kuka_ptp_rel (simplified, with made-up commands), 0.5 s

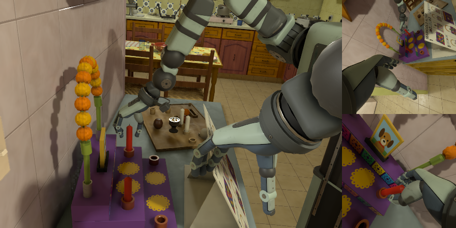R joints 126 5 -16 111 -6 22 7, 521 -328 170, 1 -1 -100, 95 -30 1, 34, tips 13 15 104, 18 61 105, 3 62 106, -10 62 102. L joints 141 31 19 85 -1 -52 -79, 546 204 377, 0 0 -100, -28 96 0, 81, tips 13 10 103, 18 -89 104, 3 -89 105, -11 -90 102. Torso joints 821. Base. Camera 770 446 614, -41 -81 -41, -91 41 8

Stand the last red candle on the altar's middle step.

R: PTP_REL {A1 0.13, A2 0.21, A3 -0.19, A4 0.25, A5 -0.20, A6 0.16, A7 -0.33}
R: GRIP(11.7)
R: SET_thumb({thumb_x 0.2, thumb_y 12.3, thumb_z 0.0})
R: SET_index({index_x 0.0, index_y -10.0, index_z 0.0})
R: SET_middle({middle_x 0.6, middle_y -9.9, middle_z 0.0})
R: SET_ring({ring_x 0.0, ring_y -8.9, ring_z 0.0})
